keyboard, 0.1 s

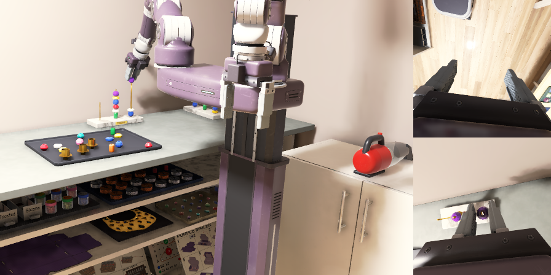R -323 328 2164, -35 85 40, 75 0 66, 27. L 92 225 999, 0 100 0, 69 0 -73, 94. Base. Camera 534, 1 26 96, 100 -5 0

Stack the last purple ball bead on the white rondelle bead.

R> f6 x10
